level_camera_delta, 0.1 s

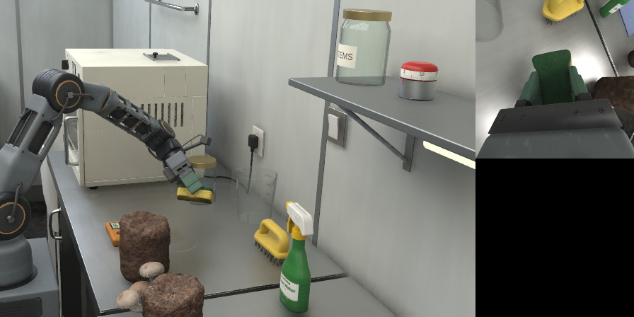R -85 573 1566, 61 65 -45, -6 -53 -85, 46. Camera 1596, 1 29 96, 100 -5 0

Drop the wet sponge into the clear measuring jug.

R519476505483482508498
